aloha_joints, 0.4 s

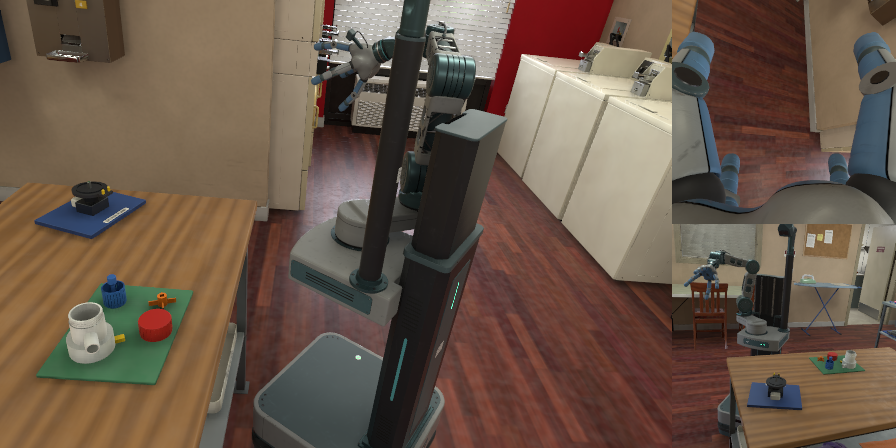R joints 123 -66 -18 106 -67 34 96, 348 -230 368, 82 13 -55, 13 -99 -4, 160, tips 0 -93 158, 93 0 158, 0 93 158, -93 0 158. Torso joints 495. Base. Camera -422 969 671, 44 -76 -49, -83 -55 11
[2.141, -1.145, -0.310, 1.841, -1.178, 0.599, 1.668, 1.00, 0.000, -0.093, 0.158, 0.093, 0.000, 0.158, 0.000, 0.093, 0.158, -0.093, 0.000, 0.158, 0.495, 0.000, 0.000, 0.000]

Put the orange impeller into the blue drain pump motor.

[2.142, -1.145, -0.311, 1.842, -1.179, 0.599, 1.667, 1.00, 0.000, -0.093, 0.158, 0.093, 0.000, 0.158, 0.000, 0.093, 0.158, -0.093, 0.000, 0.158, 0.495, 0.040, 0.005, 0.241]
